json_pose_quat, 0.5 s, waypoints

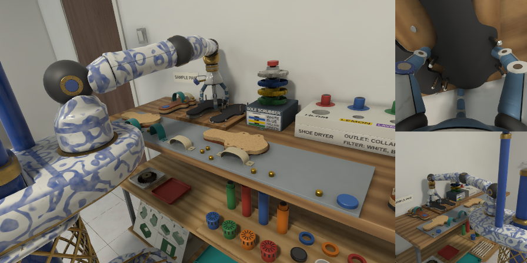R 697 52 42, 0 -1 -100, 76 65 0, 122, tips 0 -69 148, 60 34 147, -59 33 147. Base. Camera -159 -640 370, 66 64 -40, 66 -74 -10
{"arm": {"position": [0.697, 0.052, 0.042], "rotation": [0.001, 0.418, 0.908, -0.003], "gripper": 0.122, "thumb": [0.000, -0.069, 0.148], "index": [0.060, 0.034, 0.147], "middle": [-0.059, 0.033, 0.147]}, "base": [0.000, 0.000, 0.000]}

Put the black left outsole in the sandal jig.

{"arm": {"position": [0.697, 0.051, 0.031], "rotation": [0.000, 0.418, 0.908, -0.003], "gripper": 0.107, "thumb": [0.000, -0.049, 0.149], "index": [0.031, 0.018, 0.147], "middle": [-0.031, 0.016, 0.147]}}
